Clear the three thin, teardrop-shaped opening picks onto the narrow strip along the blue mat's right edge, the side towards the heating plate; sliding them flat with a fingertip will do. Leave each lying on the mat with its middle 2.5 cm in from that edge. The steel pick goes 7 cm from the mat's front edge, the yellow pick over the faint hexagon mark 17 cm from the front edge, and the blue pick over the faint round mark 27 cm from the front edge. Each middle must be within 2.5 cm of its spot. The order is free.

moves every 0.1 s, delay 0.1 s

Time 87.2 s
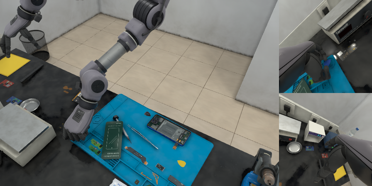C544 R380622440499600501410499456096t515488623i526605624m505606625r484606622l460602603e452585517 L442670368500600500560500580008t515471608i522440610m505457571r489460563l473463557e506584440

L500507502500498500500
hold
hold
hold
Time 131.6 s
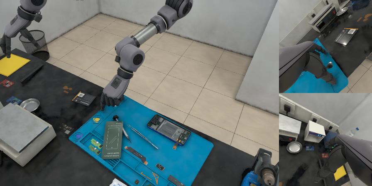C544 R380622440499600501410499456096t515488623i526605624m505606625r484606622l460602603e452585517 L471667410500600500571500570052t517498627i525406627m505456574r489460565l473462559e540592482

L524465496t498515497i501489498
L526470496t498517496i501488497
L519479497i501491498
L509491498t499506498
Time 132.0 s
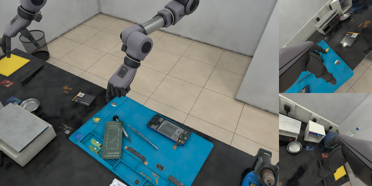C544 R380622441499600501410500456096t515488623i526605624m505606625r484606622l460602603e452585517 L480652409500600500572500569066t516509624i526398625m505456574r489460565l473462559e551591485

L501499500
hold
hold
hold
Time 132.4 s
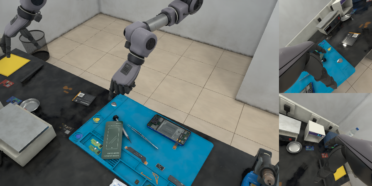C544 R380622441499600501410499456096t515488623i526605624m505606625r484606622l460602603e452585517 L481650409500600500572500569070t515512623i526397625m505456574r489460565l473462559e551590485

hold
hold
hold
hold
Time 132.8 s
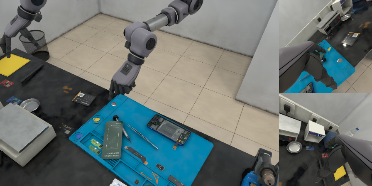C544 R380622441499600501410499456096t515488623i526605624m505606625r484606622l460602603e452585517 L481651409500600500572500569071t515512623i526397625m505456574r489460565l473462559e551590485

hold
hold
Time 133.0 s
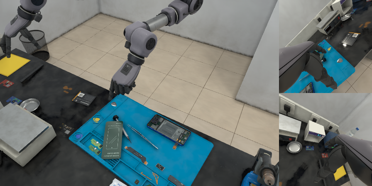C544 R380622441499600501410499456096t515488623i526605624m505606625r484606622l460602603e452585517 L481651409500600500572500569071t515512623i526397625m505456574r489460565l473462559e551590485

hold
hold
hold
hold
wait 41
done
